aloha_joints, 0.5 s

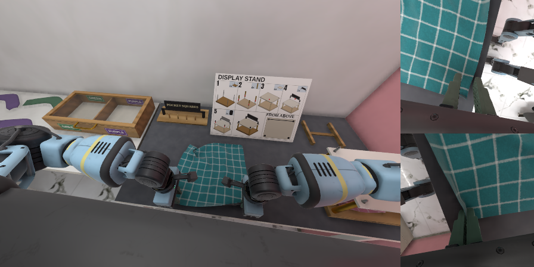R joints 90 36 -108 126 61 -77 6, 305 -128 824, 0 0 -100, 100 0 0, 2. L joints 84 43 -99 132 60 -74 3, 290 115 848, -1 -17 -98, -100 -1 1, 22. Torso joints 473. Base. Head 8 50. Camera 144 11 1389, 64 9 -77, 14 -99 0
[1.460, 0.742, -1.729, 2.303, 1.043, -1.287, 0.057, 0.20, 1.565, 0.630, -1.881, 2.195, 1.067, -1.337, 0.096, 0.02, 0.473, 0.000, 0.000, 0.000, 0.140, 0.872]

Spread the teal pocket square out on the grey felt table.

[1.505, 0.632, -1.717, 2.269, 1.101, -1.412, 0.120, 0.20, 1.565, 0.631, -1.881, 2.194, 1.068, -1.336, 0.093, 0.00, 0.473, 0.000, 0.000, 0.000, 0.139, 0.870]
